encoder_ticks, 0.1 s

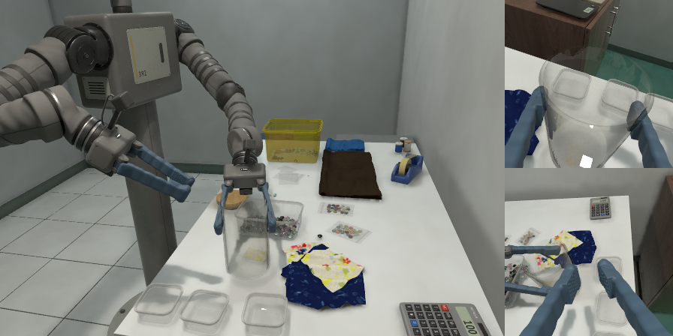R joints -16 68 23 106 -107 58 -37, 548 -494 277, 75 33 -58, 40 -92 0, 24. L joints 55 -16 -74 46 -126 25 -19, 603 -367 137, 38 -81 -45, -91 -42 0, 101. Camera 941 -994 558, -41 83 -37, 90 43 -5
1869,2819,2311,3257,835,2705,1622,24,2672,1861,1206,2576,613,2329,1827,101

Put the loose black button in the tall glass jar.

1937,2847,2195,3285,765,2668,1749,24,2695,1924,1204,2677,516,2380,1895,91
